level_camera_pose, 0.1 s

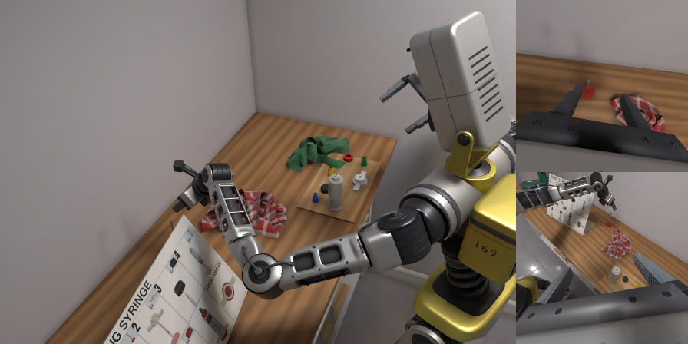R 322 629 1011, -81 57 -16, -38 -30 87, 110. L -269 830 940, -55 73 41, 57 -2 82, 68. Base. Camera 1036, -5 62 78, 100 8 0
R580657503419557484462470587110 L433707485445573541557498582068 B500500500

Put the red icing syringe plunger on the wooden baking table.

L423715487439574530543499590068
